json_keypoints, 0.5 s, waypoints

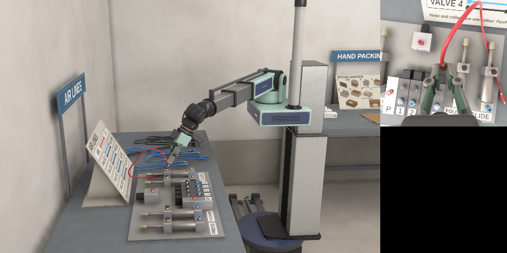R 633 635 979, 51 9 -86, 17 -98 0, 12. Base. Camera 629 2213 1591, -5 -96 -28, -100 6 -1
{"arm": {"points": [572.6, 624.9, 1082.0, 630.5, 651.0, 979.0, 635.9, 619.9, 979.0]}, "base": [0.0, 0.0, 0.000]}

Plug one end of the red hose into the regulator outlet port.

{"arm": {"points": [594.6, 697.5, 1013.9, 681.3, 723.1, 934.3, 684.9, 703.0, 934.4]}, "base": [0.0, 0.2, 0.000]}
